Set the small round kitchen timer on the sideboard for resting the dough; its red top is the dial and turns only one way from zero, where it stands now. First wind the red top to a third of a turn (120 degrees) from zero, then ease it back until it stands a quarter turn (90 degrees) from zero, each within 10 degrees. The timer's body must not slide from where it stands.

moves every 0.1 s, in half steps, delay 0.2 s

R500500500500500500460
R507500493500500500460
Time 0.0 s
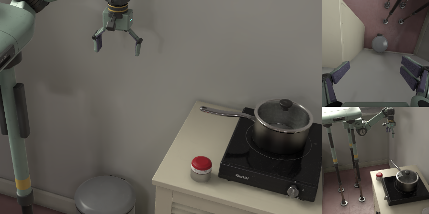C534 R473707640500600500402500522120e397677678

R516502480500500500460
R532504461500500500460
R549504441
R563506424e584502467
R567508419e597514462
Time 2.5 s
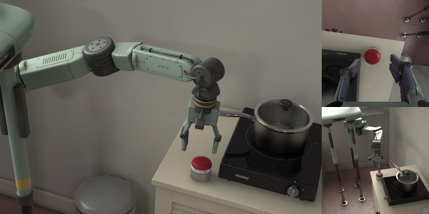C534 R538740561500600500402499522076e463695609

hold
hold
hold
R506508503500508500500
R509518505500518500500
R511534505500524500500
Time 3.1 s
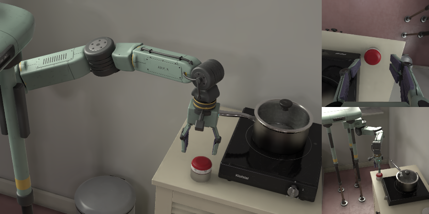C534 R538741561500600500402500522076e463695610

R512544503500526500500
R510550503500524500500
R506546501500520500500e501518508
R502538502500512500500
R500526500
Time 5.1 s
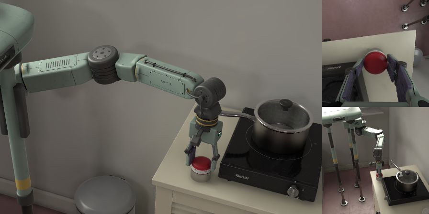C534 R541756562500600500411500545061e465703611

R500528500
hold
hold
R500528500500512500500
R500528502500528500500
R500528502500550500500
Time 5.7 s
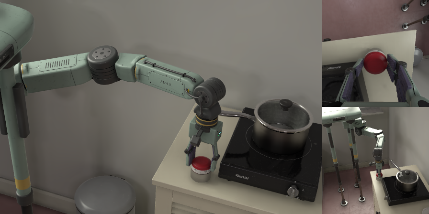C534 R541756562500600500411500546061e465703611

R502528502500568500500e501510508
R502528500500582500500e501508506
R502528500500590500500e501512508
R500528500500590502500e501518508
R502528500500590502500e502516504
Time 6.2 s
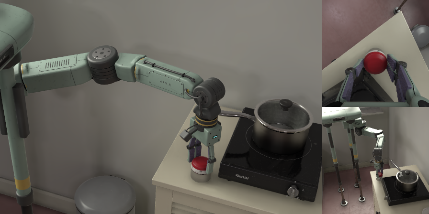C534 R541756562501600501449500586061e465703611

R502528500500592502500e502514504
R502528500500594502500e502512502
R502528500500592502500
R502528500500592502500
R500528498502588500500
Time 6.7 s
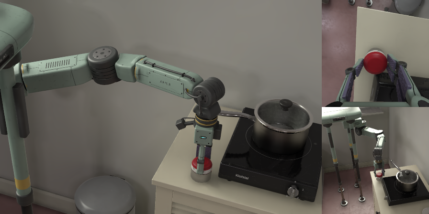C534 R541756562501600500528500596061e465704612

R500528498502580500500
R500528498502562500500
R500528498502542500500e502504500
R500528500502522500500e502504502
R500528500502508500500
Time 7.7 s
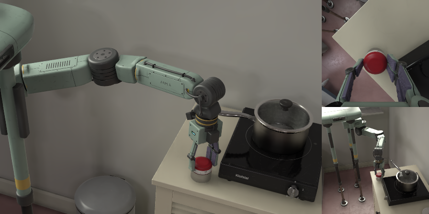C534 R541756562500600499584500554061e466705612

R500528500502456502500
R500528500502450500500
R500528500502450500500
R500528500502460502500e500502500
R500524500502472502500e498502502
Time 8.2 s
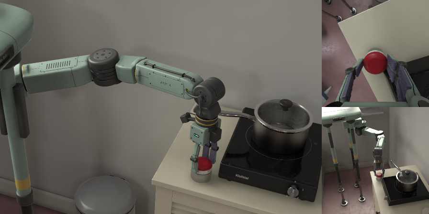C534 R541756562501600500561500579061e466706612

R500514502500486502500
R500502502500494502500
R500500502
hold
hold
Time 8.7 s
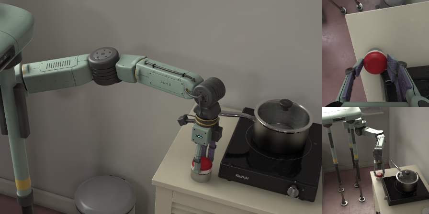C534 R541756562500600500546500589061e465705612

R500500500500500500523
hold
hold
hold
hold
hold
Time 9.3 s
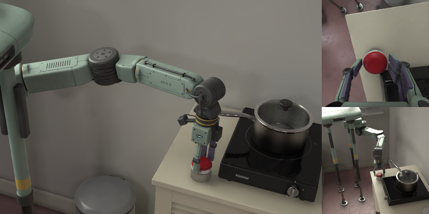C534 R541756562500600500546500589072e465705612

R500494498
R500482500
R500464500
R500446500
R500434500
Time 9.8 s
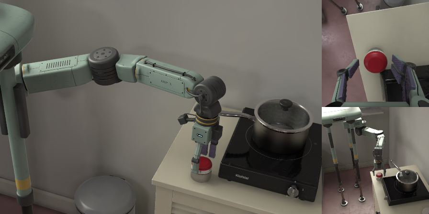C534 R541754562500600500546500589084e465704611

R500430500
R500440500
R500454500e494472477
R500474498
R500490500
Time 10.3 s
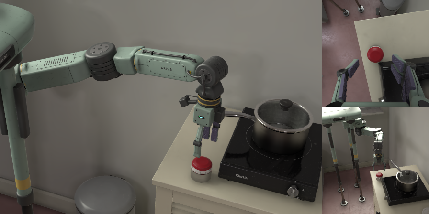C534 R541738563500600499546501589084e464697606

hold
hold
hold
hold
hold
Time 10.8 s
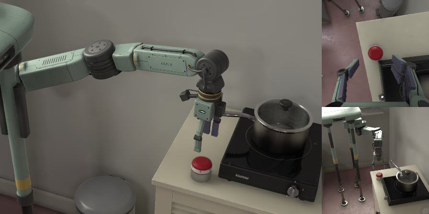C534 R541735562500600500546500589084e464695604

hold
hold
hold
hold
hold
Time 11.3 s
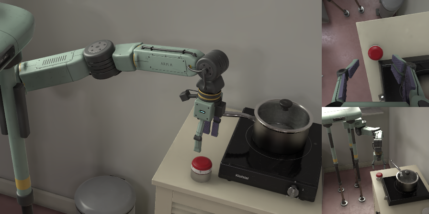C534 R541735562500600500546500589084e464695604

done
